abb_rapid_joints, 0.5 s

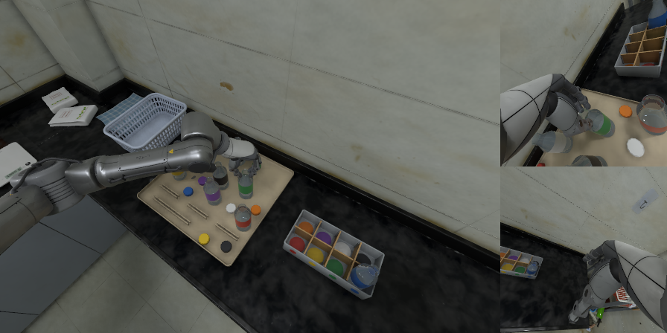R joints 81 56 -44 100 -113 96 -126, 631 -150 1206, 0 0 -100, 100 0 0, 104, tips 9 -10 133, 25 112 135, 7 113 135, -11 113 131. L joints 25 58 -24 100 56 -60 12, 666 425 887, 0 0 -100, -95 30 0, 19, tips 15 -31 134, 26 -66 135, 7 -68 135, -11 -44 68. Torso joints 746. Base. Camera 451 71 1470, 33 50 -80, 81 -58 -3
T_ROB_R: MoveAbsJ [81.3,56.4,-43.8,100.2,-113.0,96.4,-125.9], vmax, fine, tool0;
T_ROB_R: g_MoveTo 103.7;
T_ROB_R: Set_thumb [8.8,-9.9,133.1];
T_ROB_R: Set_index [24.9,112.2,134.9];
T_ROB_R: Set_middle [6.5,112.7,135.3];
T_ROB_R: Set_ring [-11.4,113.1,131.4];
T_ROB_L: MoveAbsJ [25.0,58.5,-24.5,99.6,55.9,-60.3,12.3], vmax, fine, tool0;
T_ROB_L: g_MoveTo 19.1;
T_ROB_L: Set_thumb [15.4,-31.4,133.8];
T_ROB_L: Set_index [25.8,-65.5,135.1];
T_ROB_L: Set_middle [7.0,-68.0,135.1];
T_ROB_L: Set_ring [-10.7,-43.8,67.7];
Set_torso [745.7];
Set_base [0.0,0.0,0.0];

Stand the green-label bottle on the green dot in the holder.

T_ROB_L: MoveAbsJ [31.2,56.7,-26.2,105.3,53.7,-68.1,19.9], vmax, fine, tool0;
T_ROB_L: g_MoveTo 3.6;
T_ROB_L: Set_thumb [16.5,-50.1,128.2];
T_ROB_L: Set_index [23.9,-57.5,132.2];
T_ROB_L: Set_middle [5.9,-58.9,131.8];
T_ROB_L: Set_ring [-10.7,-44.9,61.7];
